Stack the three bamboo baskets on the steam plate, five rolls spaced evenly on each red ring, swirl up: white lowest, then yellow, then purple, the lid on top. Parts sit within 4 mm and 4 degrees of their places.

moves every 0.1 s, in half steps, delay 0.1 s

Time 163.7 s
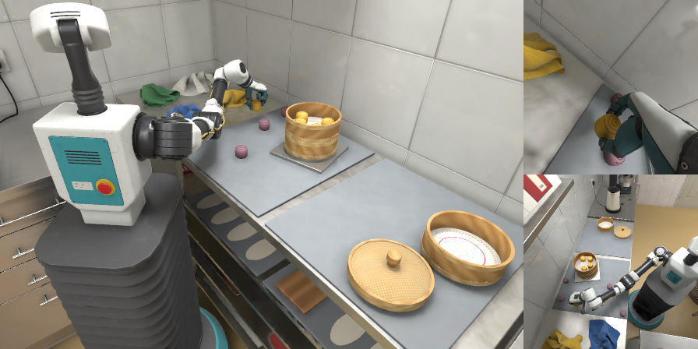C536 R496663613507600506579491561040t515519624i523574625m506574625r490541559l479540553e452644523

R572438437500540500500
R574440433500540500500t499506499i500496500m500497499
R575442434499540499500
R577444433499540499500
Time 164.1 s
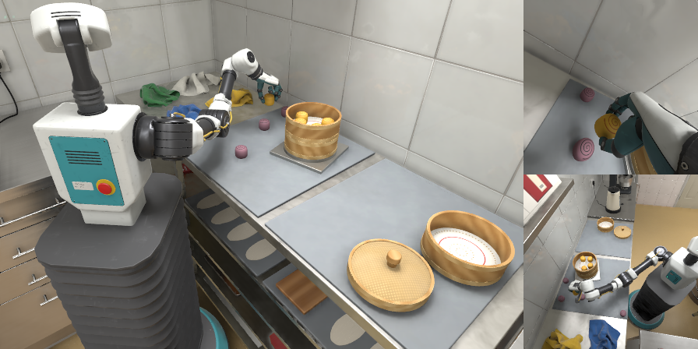C536 R510652601508600504592491538039t514520624i524574625m506574625r490542559l479541553e459641522

R575446434499540499500
R575446431500542500500
R575446431500542500500
R578446431500540500500
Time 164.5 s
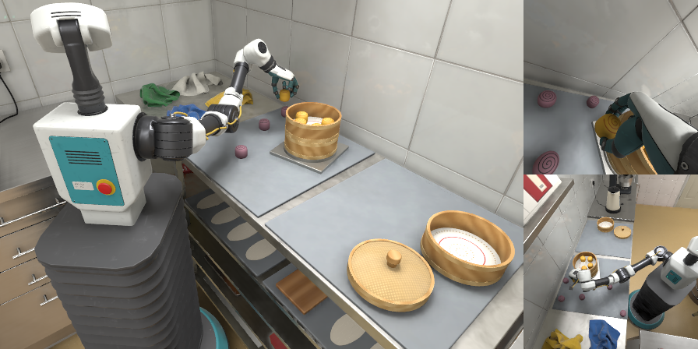C536 R524643590509600502598491515038t514520624i524573625m506573625r490542559l479541553e465637522

R578448431500540500500t502506500m500497500
R578454431500540500500
R575462431499538499500
R568476438499534499500
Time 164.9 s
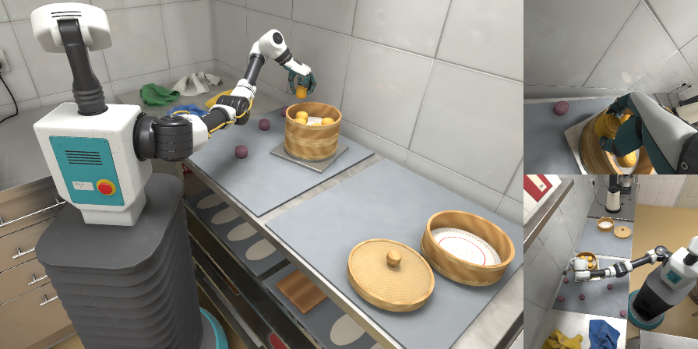C536 R541633575508600499598492484037t515520624i524573625m506573625r490542559l479541553e476626520

R558490448500528500500
R544510459500522500500
R529524470500514500500
R515534481499508499500
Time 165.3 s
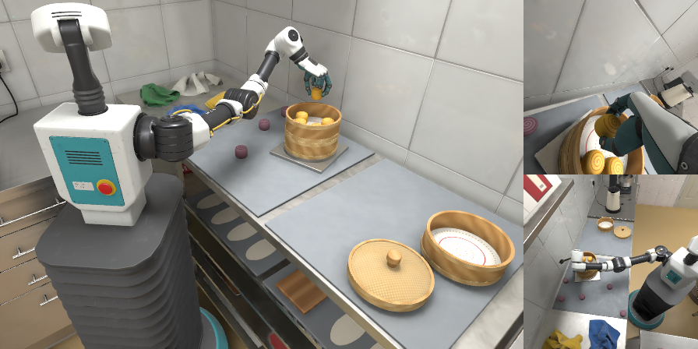C536 R552633566508600497594492467037t515521625i524573625m506573625r490542559l479541553e481623517

R505530490
R499518496
Rt500506499i500495499m500496499
R497496497500502500500
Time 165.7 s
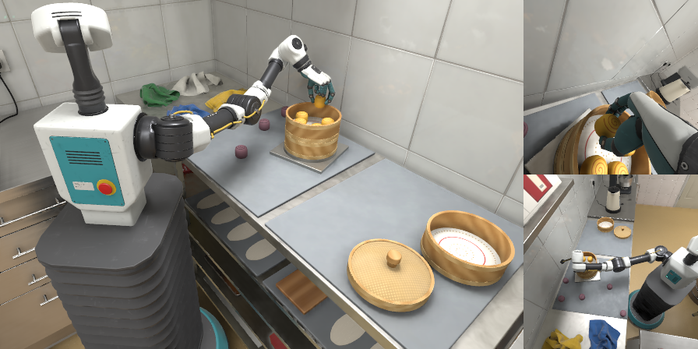C536 R554639565508600497593491465037t515521625i524573625m506573625r490542559l479541553e482627516

hold
hold
hold
R494508497
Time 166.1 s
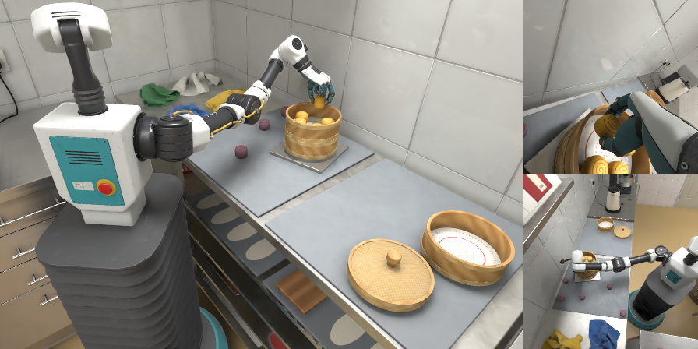C536 R554639565508600496593491464036t515521624i524571625m507572625r490542559l479541553e482626517

R494524497
R494546497
R497556497
R497558497
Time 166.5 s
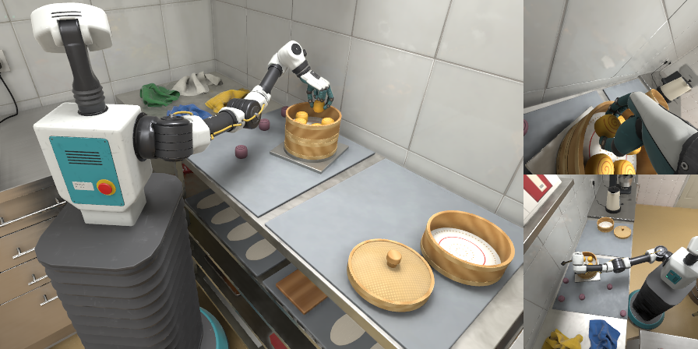C536 R554647565508600496593491464036t515521624i524571625m507572625r490542559l479541553e482632515

R497546497
R496532496
R496520496
hold
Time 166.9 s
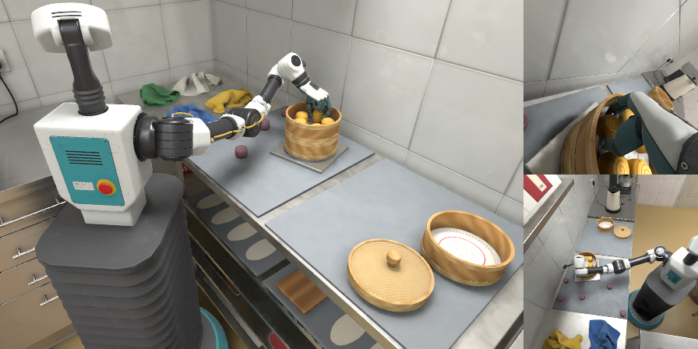C536 R554655564508600496593491464035t515521624i524571625m507572625r490542559l479541553e482638514

R497500497
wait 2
R497498497t500503500i500499500m500499500
R497500497t500499500i500500501m500499500
Rt500498500i500502500m500502500
Rt500496500i500504500m500505500
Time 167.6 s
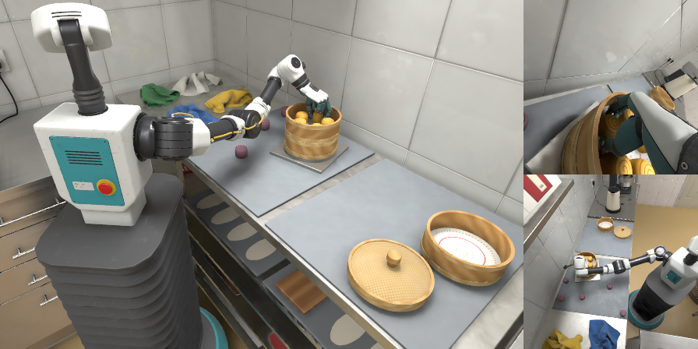C536 R554656565508600497593491464037t515520625i524572626m507572625r490542559l479541553e482638513

Rt500492500i500509500m500510500r500500502l500500502
Rt500494500m500508500r500498503l500498503
R497490497m500504500r500498503l501498503
R497482497r500498503l501499503
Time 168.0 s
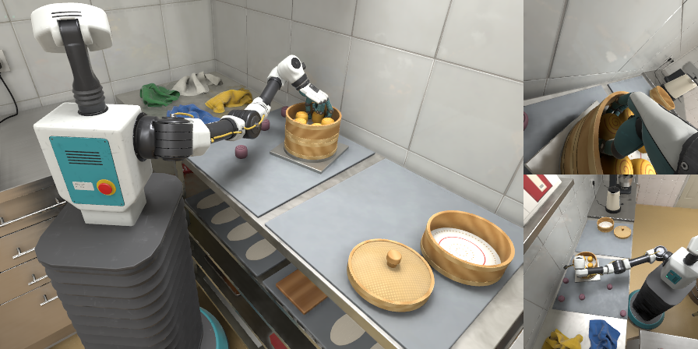C536 R554656565508600496593491464053t515513625i524580626m507581625r490540561l478539555e482638513

R497464497r500500502
R496448496r500500502l500500502
R496424498r500500502l500500502
R496412498r500500502
